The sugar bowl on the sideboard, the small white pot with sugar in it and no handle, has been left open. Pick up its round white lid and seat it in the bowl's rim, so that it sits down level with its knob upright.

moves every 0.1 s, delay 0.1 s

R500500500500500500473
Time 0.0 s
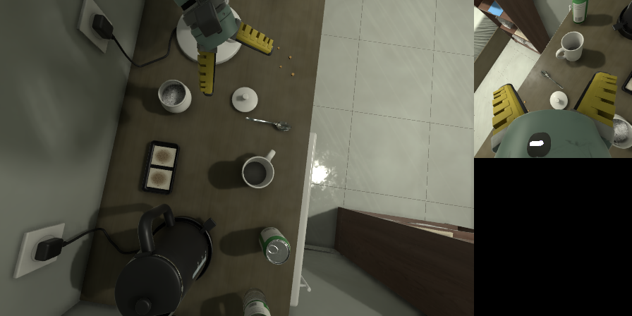C584 R499587299547567443416516449087e513542338

R502500493500501501500
R505501482500504503500e510501499
R509503469500507505500e517504500
R512507459499510507500e520510501
R513512455498513508500e521514503
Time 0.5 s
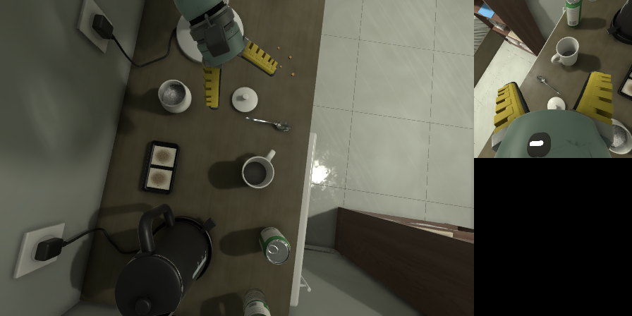C584 R502589287538570440411511456074e518544337

R511519457496516509500e520518506
R509525467494518509500e519519508
R507529479493519508500e519517509
R505530492493519506500e519516514
R503529503492518505500
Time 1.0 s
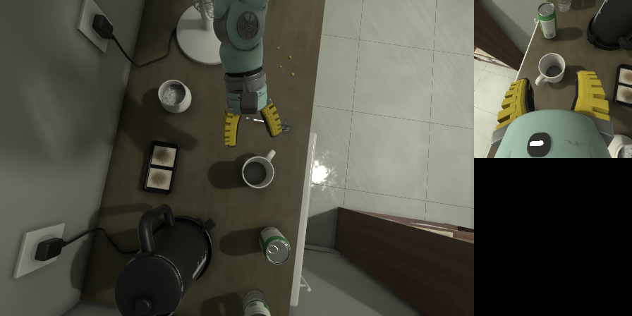C584 R506602272509568427402496483061e527553340

R502529516492518504500
R503527525493519502500
R501523533493520501500
R503519539494520500500
R502515543495519499500
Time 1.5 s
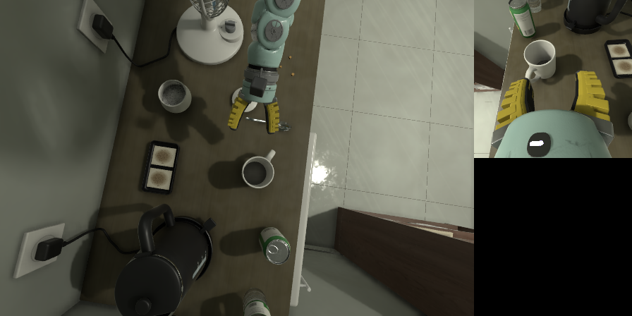C584 R507614285482558420402492517061e536562357

R503511545496519498500
R502507544497518498500
R501504541499517497500
R499502535500516498500
R499501530501514498500
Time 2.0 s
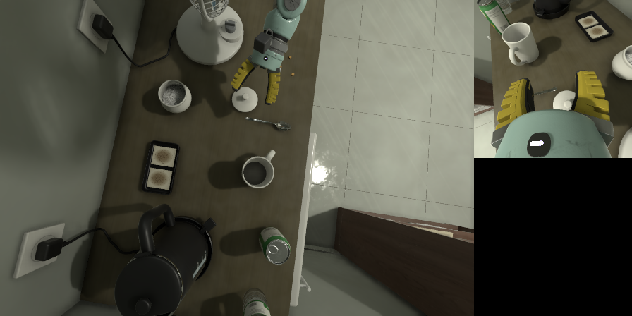C584 R509617306462556427411498545061e540564376

R499501524501511498500
R498501518501509498500
R499501511501506499500
R500501505
hold
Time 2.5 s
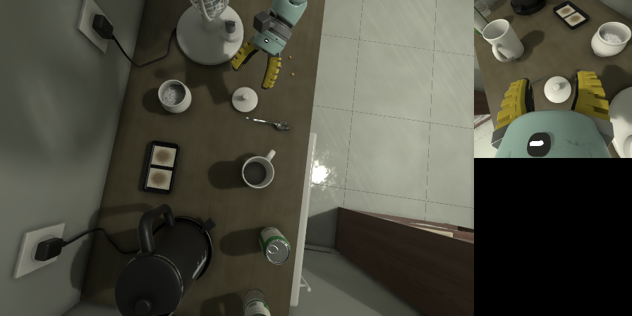C584 R508618314454558433418500557061e543562380

hold
hold
R500503501e501502500
R500510501e501510500
R500518500e501518500
R500522499e501523500
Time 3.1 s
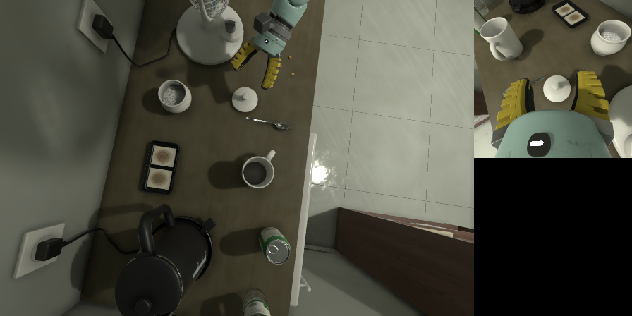C584 R508621314454558433418500557061e543566380

R500521500e501521500
R500516501e501516500
hold
hold
hold
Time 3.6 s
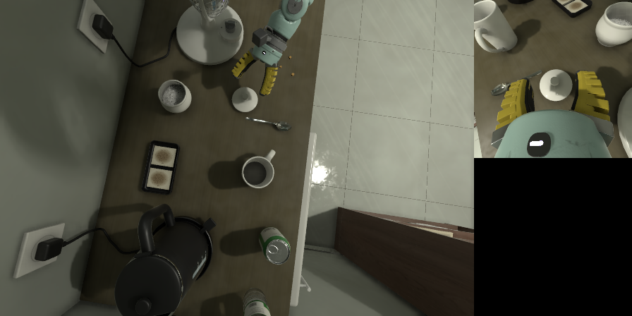C584 R508628314454558433418500557061e544572380

hold
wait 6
R499501499500500500467
R496507494
R493514489499500500500
R491517487
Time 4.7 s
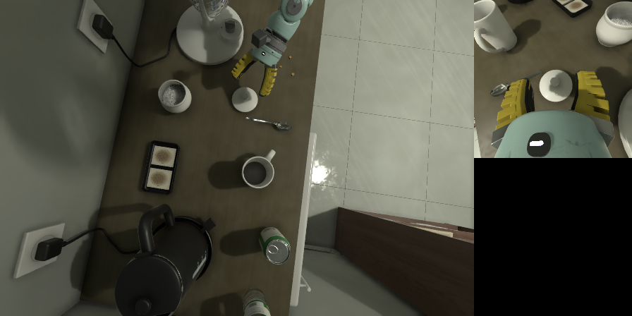C584 R507630313453558433418499557057e541575378

R493518489
R495515493
R496511495
R498506498
hold
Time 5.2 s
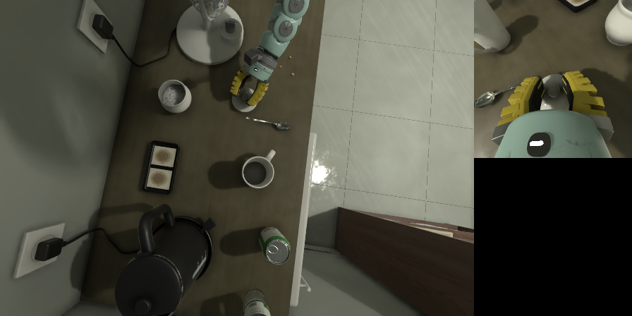C584 R504638308454557432418500557030e534580374

hold
R501500500500500500470
hold
R500500500
hold
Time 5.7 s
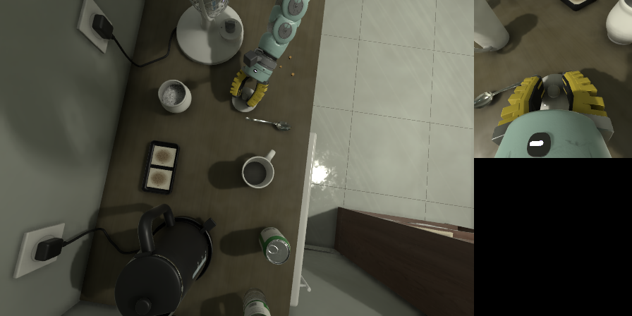C584 R504638308454558433418500557030e534580374

hold
hold
hold
hold
hold
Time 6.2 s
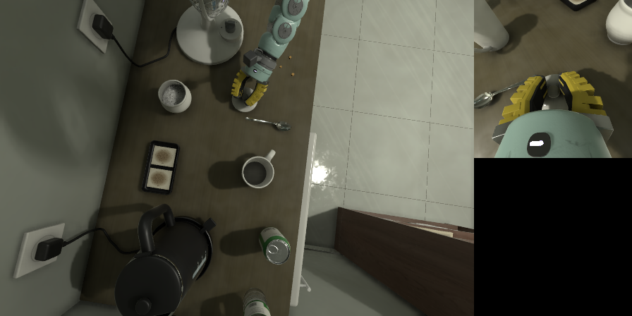C584 R504638308454558433418500557017e534580374

hold
hold
hold
R501491498500502499500
R500480497500504499500
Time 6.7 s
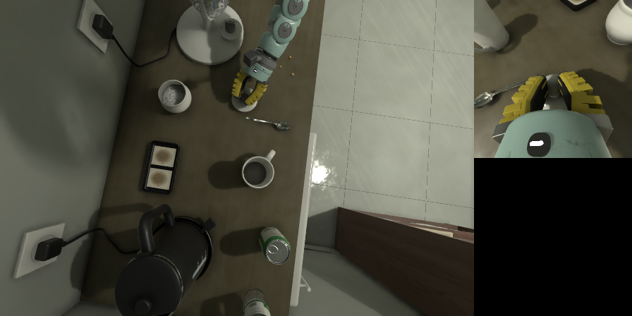C584 R504638308454558433418500557016e535579374

R497472495500509500500
R492469494500514501500
R488469491500518500500
R484473490500520500500
R480479490500521501500
